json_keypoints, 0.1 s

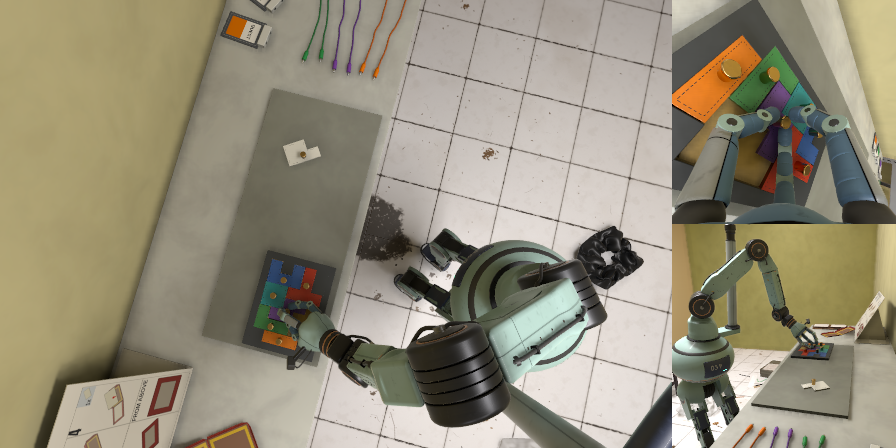R 348 412 43, 74 22 -64, 56 -73 39, 15, tips 0 -14 146, 13 8 147, -15 10 147. Camera 342 231 1023, 7 -7 -100, -75 -66 0
{"arm": {"points": [259.6, 385.3, 119.2, 338.2, 425.1, 35.8, 357.8, 399.4, 49.4], "thumb": [0.0, -14.0, 146.4], "index": [12.6, 7.6, 146.9], "middle": [-14.7, 10.1, 146.5]}}

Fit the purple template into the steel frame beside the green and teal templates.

{"arm": {"points": [259.9, 385.6, 119.9, 335.3, 429.7, 34.4, 361.4, 395.4, 52.4], "thumb": [0.0, -20.6, 146.5], "index": [18.2, 10.4, 147.0], "middle": [-19.7, 12.6, 146.5]}}
